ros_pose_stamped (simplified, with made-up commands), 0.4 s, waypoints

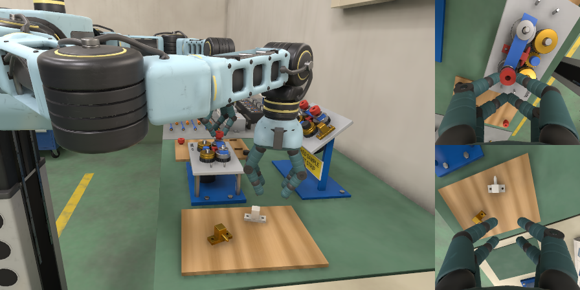R 496 -289 136, 1 1 -100, 94 -35 0, 31, tips 19 -23 131, 19 24 131, -19 23 131, -19 -23 131. L 440 49 140, -1 0 -100, -93 -36 1, 19, tips 18 18 130, 19 -17 130, -19 -5 126, -19 6 126. Base. Camera 308 -759 392, 16 93 -34, 99 -16 3
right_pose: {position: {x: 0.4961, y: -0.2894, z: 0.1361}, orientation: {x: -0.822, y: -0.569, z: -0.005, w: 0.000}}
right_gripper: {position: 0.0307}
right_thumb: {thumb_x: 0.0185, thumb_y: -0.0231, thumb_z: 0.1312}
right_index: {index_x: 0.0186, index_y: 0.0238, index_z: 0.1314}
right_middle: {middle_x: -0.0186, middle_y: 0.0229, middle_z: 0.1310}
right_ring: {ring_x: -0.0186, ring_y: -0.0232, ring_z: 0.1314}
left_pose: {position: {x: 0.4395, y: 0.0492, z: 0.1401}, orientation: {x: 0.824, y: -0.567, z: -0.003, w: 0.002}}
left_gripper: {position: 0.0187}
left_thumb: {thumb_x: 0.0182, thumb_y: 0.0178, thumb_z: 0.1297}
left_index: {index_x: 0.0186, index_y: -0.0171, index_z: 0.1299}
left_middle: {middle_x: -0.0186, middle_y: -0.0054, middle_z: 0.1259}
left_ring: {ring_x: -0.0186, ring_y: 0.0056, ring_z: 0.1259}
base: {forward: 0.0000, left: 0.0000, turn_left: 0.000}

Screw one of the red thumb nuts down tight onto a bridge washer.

right_pose: {position: {x: 0.4961, y: -0.2897, z: 0.1359}, orientation: {x: -0.822, y: -0.569, z: -0.004, w: 0.000}}
right_gripper: {position: 0.0305}
right_thumb: {thumb_x: 0.0184, thumb_y: -0.0238, thumb_z: 0.1313}
right_index: {index_x: 0.0186, index_y: 0.0242, index_z: 0.1321}
right_middle: {middle_x: -0.0186, middle_y: 0.0229, middle_z: 0.1309}
right_ring: {ring_x: -0.0186, ring_y: -0.0233, ring_z: 0.1313}
left_pose: {position: {x: 0.4574, y: 0.0456, z: 0.1396}, orientation: {x: 0.427, y: -0.904, z: 0.000, w: 0.004}}
left_gripper: {position: 0.0040}
left_thumb: {thumb_x: 0.0183, thumb_y: 0.0004, thumb_z: 0.1227}
left_index: {index_x: 0.0186, index_y: 0.0089, index_z: 0.1177}
left_middle: {middle_x: -0.0186, middle_y: 0.0079, middle_z: 0.1183}
left_ring: {ring_x: -0.0186, ring_y: -0.0065, ring_z: 0.1187}
base: {forward: -0.0001, left: -0.0001, turn_left: 0.000}
